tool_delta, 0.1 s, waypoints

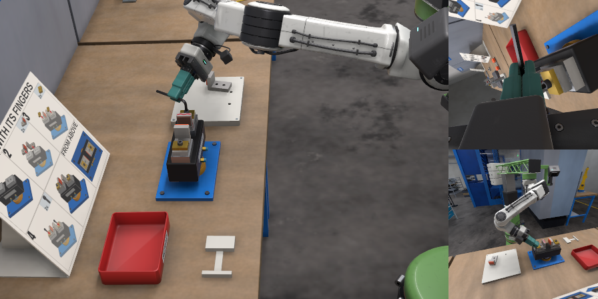R -193 941 1404, -51 49 -70, 29 87 40, 6. Base. Camera 1117, -5 62 78, 100 8 0

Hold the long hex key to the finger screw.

R500499505500490493495 B500500500
